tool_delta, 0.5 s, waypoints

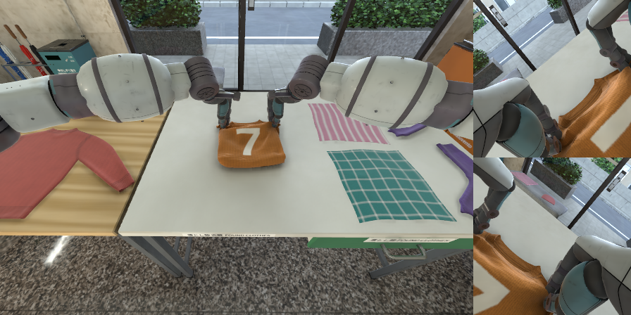R 145 438 587, -1 100 0, -21 0 98, 0, tips 20 46 153, 27 64 154, 7 63 154. L -49 441 586, 0 100 1, -22 1 -98, 0, tips 21 -45 153, 30 -61 155, 5 -59 154. Base. Head 0 48. Camera 1274, 0 74 67, 100 0 0

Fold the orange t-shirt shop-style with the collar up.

R487560499499500500501t505531486i501479490m500490494 L486440501501500500500t504467486i498523489m502509495
